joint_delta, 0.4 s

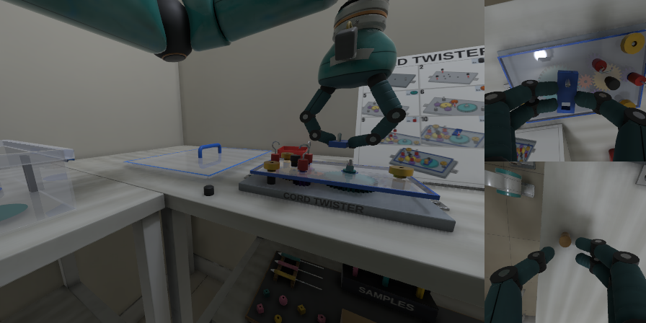R joints 136 84 -95 135 104 -78 65, 387 -192 54, 0 0 -100, 98 21 0, 27, tips 0 -23 146, 12 21 147, -12 21 147. L joints 121 48 -68 103 -82 98 161, 472 32 75, -1 1 -100, 22 98 1, 18, tips 0 19 129, 12 -16 130, -12 -16 130. Torso joints 313. Base. Head 28 12. Camera 169 44 108, 86 46 -21, 47 -88 0

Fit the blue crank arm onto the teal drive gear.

R515503495500508498498501t500500500i500500500m500500500 L581501381489545405611485t500496498i500504499m500504499 T495 B500500500
